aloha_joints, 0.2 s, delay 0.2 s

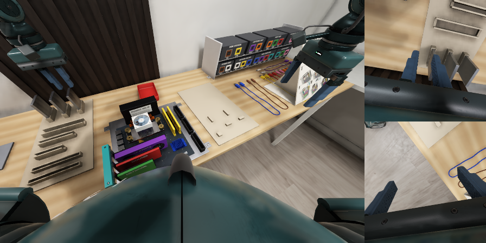R joints 99 67 -78 102 -82 110 -55, 423 -356 201, 1 0 -100, 100 3 1, 110. L joints 118 60 -112 78 102 -95 40, 496 429 174, 0 0 -100, -42 91 0, 24. Torso joints 283. Base. Head 0 50. Camera 106 0 426, 64 0 -77, 0 -100 0
[2.053, 1.055, -1.950, 1.360, 1.786, -1.665, 0.704, 0.22, 1.735, 1.177, -1.355, 1.785, -1.431, 1.913, -0.965, 1.00, 0.283, 0.000, 0.000, 0.000, -0.002, 0.872]

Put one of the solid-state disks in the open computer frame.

[1.938, 0.977, -1.944, 1.088, 1.778, -1.609, 0.519, 0.22, 1.735, 1.177, -1.355, 1.785, -1.431, 1.913, -0.965, 1.00, 0.283, 0.000, 0.000, 0.000, -0.002, 0.872]
